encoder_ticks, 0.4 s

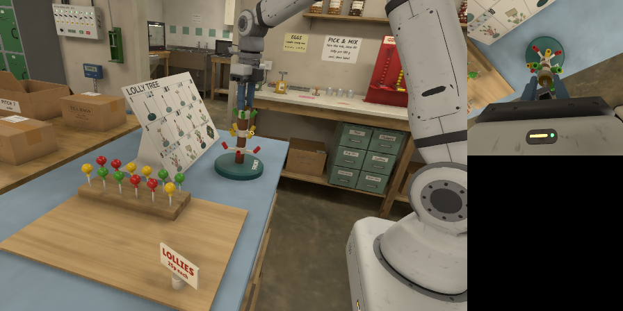R joints 36 25 90 0 66 166, 507 -326 224, 0 0 -100, -38 -93 0, 33. Torso joints 527. Base. Camera 322 466 421, 23 -88 -42, -95 -29 8
2458,2327,3069,2046,2795,3939,33,527,0,0,2048

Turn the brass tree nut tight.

2458,2326,3066,2047,2798,3653,33,527,0,0,2048
